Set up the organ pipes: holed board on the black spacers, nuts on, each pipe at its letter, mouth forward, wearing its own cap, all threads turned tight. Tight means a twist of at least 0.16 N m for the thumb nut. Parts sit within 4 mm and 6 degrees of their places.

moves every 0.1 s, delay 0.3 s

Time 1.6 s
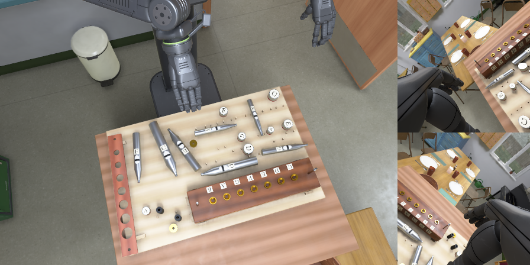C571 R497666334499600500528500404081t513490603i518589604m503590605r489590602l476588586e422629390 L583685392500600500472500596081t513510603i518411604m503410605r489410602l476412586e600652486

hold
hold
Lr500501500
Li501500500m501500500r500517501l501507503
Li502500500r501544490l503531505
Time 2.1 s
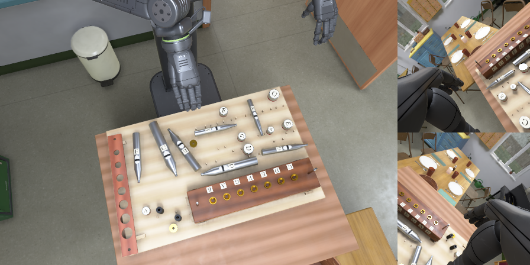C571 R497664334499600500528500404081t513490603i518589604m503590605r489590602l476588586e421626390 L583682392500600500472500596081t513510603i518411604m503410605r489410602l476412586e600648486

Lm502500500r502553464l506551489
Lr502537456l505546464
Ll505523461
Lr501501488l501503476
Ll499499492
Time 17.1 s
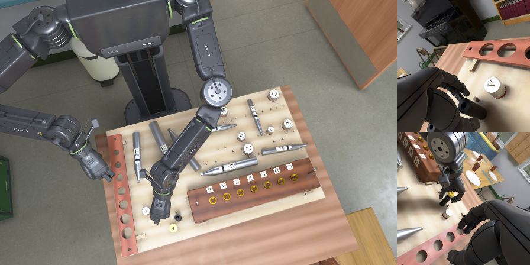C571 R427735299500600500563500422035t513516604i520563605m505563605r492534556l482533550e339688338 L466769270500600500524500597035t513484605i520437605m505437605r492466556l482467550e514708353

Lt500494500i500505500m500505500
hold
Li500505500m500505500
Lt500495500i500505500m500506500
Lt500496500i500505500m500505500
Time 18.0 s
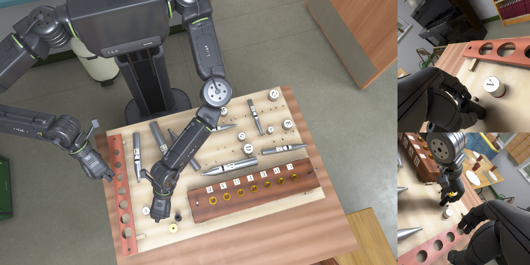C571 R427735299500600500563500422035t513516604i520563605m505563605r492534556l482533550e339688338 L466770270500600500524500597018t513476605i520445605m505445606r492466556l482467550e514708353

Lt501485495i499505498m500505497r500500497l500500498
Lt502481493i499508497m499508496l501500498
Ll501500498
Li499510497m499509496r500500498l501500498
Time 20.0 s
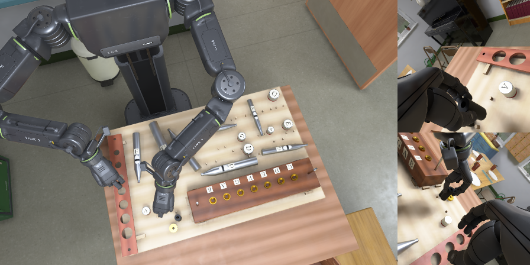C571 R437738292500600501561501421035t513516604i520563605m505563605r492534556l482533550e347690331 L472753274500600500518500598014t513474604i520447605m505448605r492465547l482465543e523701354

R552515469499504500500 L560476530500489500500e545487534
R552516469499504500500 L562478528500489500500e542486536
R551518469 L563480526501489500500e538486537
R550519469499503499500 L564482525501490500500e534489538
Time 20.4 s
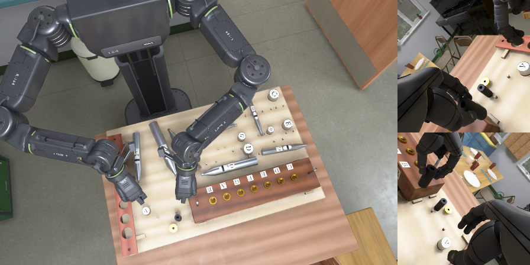C571 R454743281500600501557501418035t513516604i520563605m505563605r492534556l482533550e365694322 L490743284500600500506500600014t513474604i520447605m506448605r492464547l482465542e540696363

R548523470499504499500 L565483523501490500500e530490538
R543526473 L566485521501489500500e526491537
R532525480498503500500 L566486519500489500500e522491535
R520522488 L566486517500489500500e519492534
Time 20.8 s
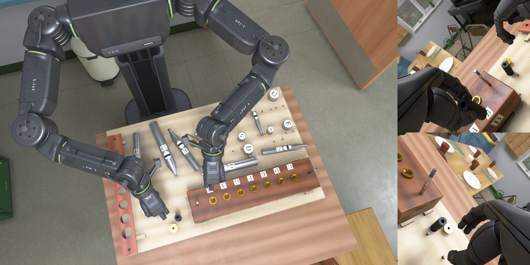C571 R472749270500600501554501416035t513516604i520563605m505563605r492534556l482533550e386697318 L511737292500600500494500600014t513474604i520447605m506448605r492464547l482465542e554692376

R509515495 L566487515500490499500e516490531
L566488513500490499500
L566489511500489499500
L566490509500489500500
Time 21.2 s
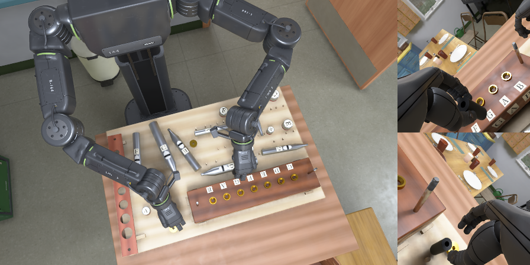C571 R483757264499600501552501414035t513516604i520563605m505563605r492534556l482533550e403701320 L534732299499600500481500598014t513474604i520447605m506448605r492464547l482465542e562689389

L567491507500489500500
L568492505500489499500
L568494503500489499500
L568496501500489499500
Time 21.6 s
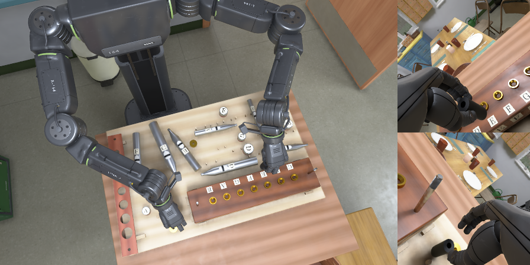C571 R483758264500600500552500414035t513516604i520563605m505563605r492534556l482533550e405702320 L557729302500600500469500595014t513474604i520447605m506448605r492464547l482465542e566686398

L567498498500490499500
L563501496500490499500e493499482
L550506496500492499500e493499479
L535508496500494499500
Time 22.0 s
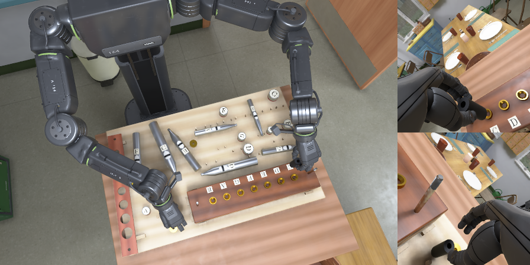C571 R483759264500600500552500414035t513516604i520563605m505563605r492534556l482533550e405702320 L580727303499600500458500591014t513474604i520447605m506448605r492464547l482465542e567686400

R498499501 L519507498500496499500
hold
hold
hold
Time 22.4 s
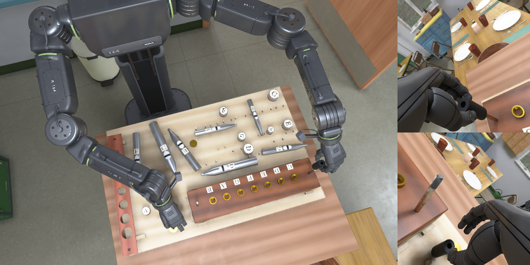C571 R483759263500600500552500414035t513516604i520563605m505563605r492534556l482533550e405702320 L597730301499600500450499587014t513474604i520447605m506448605r492464547l482465542e565686395

hold
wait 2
R497499501 L497499500
L496498500
R497499501 L496498500
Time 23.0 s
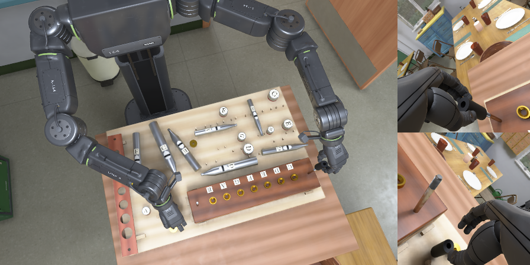C571 R483758263500600500552500414035t513516604i520563605m505563605r492534556l482533550e405702320 L599730301500600500449500586014t513474604i520447605m506448605r492464547l482465542e565686394

hold
hold
hold
R498507501500501500500 L498502501498500499500
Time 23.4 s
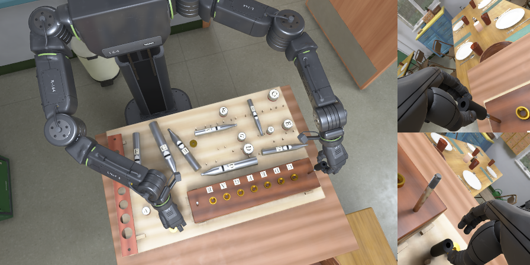C571 R483758263500600500552500414035t513516604i520563605m505563605r492534556l482533550e405702320 L598730301500600500449500586014t513474604i520447605m506448605r492464547l482465542e565686394

R498515500 L498505502497500498500
R498522500500501499500 L498507502
R499524501 L498507502498500498500
R498523501 L499507501
R498519501 L498506501
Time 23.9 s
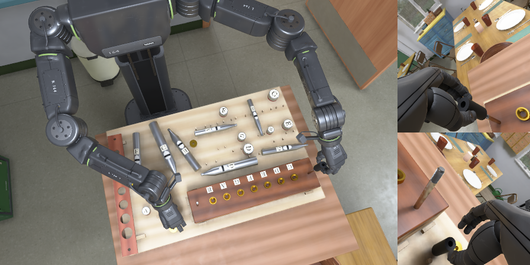C571 R482762263500600500551500414035t513516604i520563605m505563605r492534556l482533550e405703321 L598731301501600498449502586014t513474604i520447605m506448605r492464547l482465542e565686394

R498511501500500500500 L498503501
L498501501
Re505497500
hold
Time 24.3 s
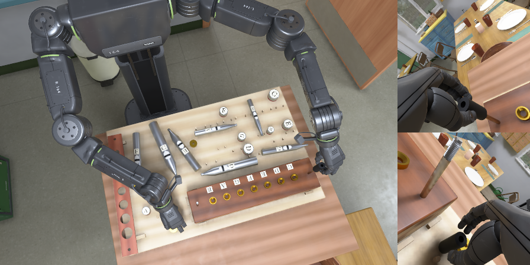C571 R483769263500600500551500414035t513516604i520563605m505563605r492534556l482533550e407707322 L598734301502600497449504586014t513474604i520447605m506448605r492464547l482465542e565688395

hold
hold
hold
hold
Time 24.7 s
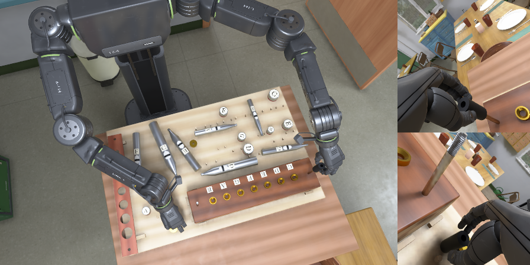C571 R483770263500600500551500414035t513516604i520563605m505563605r492534556l482533550e408707323 L598734301502600497449504586014t513474604i520447605m506448605r492464547l482465542e565688395

hold
L498498502
hold
L499498502
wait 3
L498506501
L498513501
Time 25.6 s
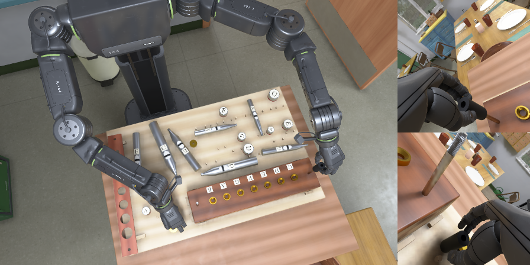C571 R483770263500600500551500414035t513516604i520563605m505563605r492534556l482533550e408707323 L598734301502600497449504586014t513474604i520447605m506448605r492464547l482465542e565688395

L498521501i498511496m499508497
L498525501
L498526501
L498525502t501486496i499509497m500507497
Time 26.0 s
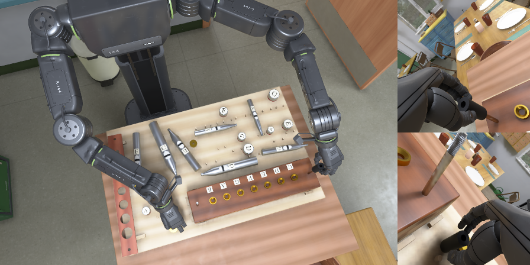C571 R482770263500600500551500414035t513516604i520563605m505563605r492534556l482533550e408707323 L598737301502600497449504586014t513474604i520447605m506448605r492464547l482465542e565688395

L498523501t500489497i499508498m500506498
L498520501
L498516501
L498513501
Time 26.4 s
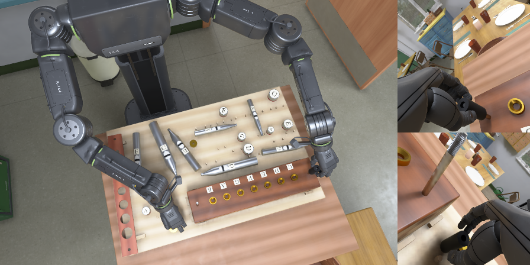C571 R483770263500600500551500414035t513516604i520563605m505563605r492534556l482533550e408707323 L598746301502600497449504586014t513474604i520447605m505448605r492464547l482465542e564692395

hold
hold
L499500502
hold
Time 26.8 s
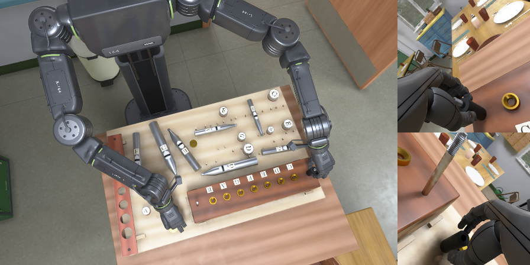C571 R483770263500600500551500414035t513516604i520563605m505563605r492534556l482533550e408707323 L598752301502600497449504586014t513474604i520448605m505448605r492464547l482465542e563694394

hold
Rt500506500i500495500m500495500 Lt501494499i499504499m500503499
Lt500501500i500501500m500501500
Ri500495500m500495500 L498499501i500499500m500499500
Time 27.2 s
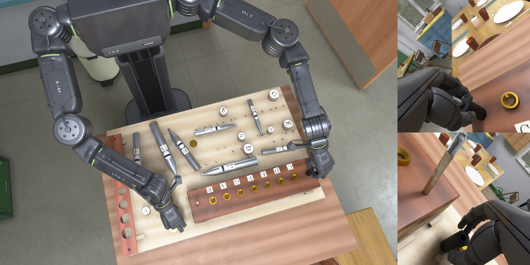C571 R482770263500600500551500414035t513516604i520563605m505563605r492534556l482533550e408707323 L598752301502600497449504586014t513474604i520448605m505448605r492464547l482465542e563695393

Rt500504500i500495500m500495500 Lt500501500i500498500m500498500
Rt500504500i500495500m500495500 Lt500502500i500498500m500497500
Rt500504500i500495500m500495500 Lt500503500i500497500m500497500
Rt500504500i500495500m500495500 Lt500506500i500494500m500493500r500501503l500500502
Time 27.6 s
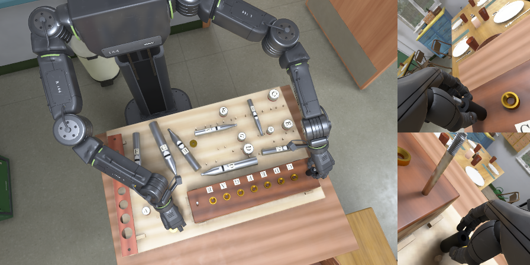C571 R482770263500600500551500414024t513521604i520558605m505558605r492534556l482533550e408707323 L598752301502600497449504586017t513476605i521446606m504447606r492464547l482465542e563695393

Rt500499500i500499500m500494500 Lt500504500m500495500l500501503
Rt500502499i500498499m500499499 Li499497500m501496500r500502506l500502505
Rt500509497i499496498m500498498r500500499 Lr500500503l500501502
Rt501516495i499493498m500496497r500500497l500500498 Lr500500503l500500501
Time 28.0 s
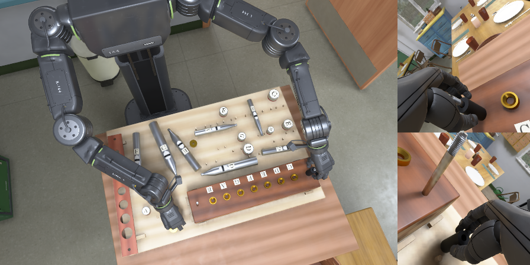C571 R483770263500600500551500414017t513524605i520553606m505553606r492534556l482533550e408707323 L598753301502600497449504586026t513480605i521442606m504442606r492465548l482465544e563695393

Rt501513497i499494499l501500498 Lr500500502l500500501
Rt501513497i499493498m500495498
Rm500494498r500500498l501500498 Lr500500502
Rr500500498 Lr500500501l501500501
